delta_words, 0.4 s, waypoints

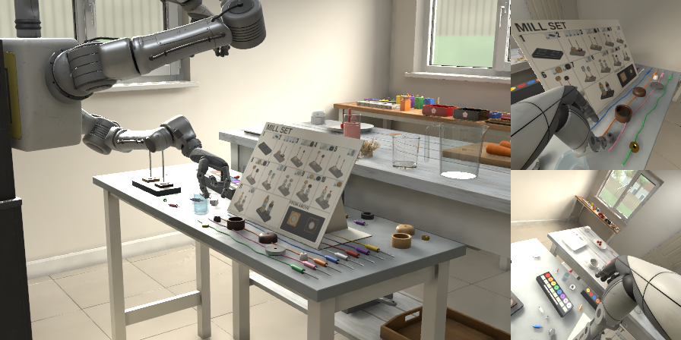R -153 54 1910, 0 100 0, 68 0 73, 104, tips 9 -10 133, 25 112 135, 7 113 135, -11 113 131. L -119 453 1739, 5 87 -49, -99 -1 -11, 18, tips 15 -27 134, 17 -75 136, 7 -47 80, -11 -44 72. Base. Camera 529, 0 22 98, 100 0 0

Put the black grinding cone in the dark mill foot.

R away 1 tipaway 0 L right 6 down 53 near 27 tipaway 1 ccw 3 open 1t500500500i500500500m499500500r500500499 B500500500
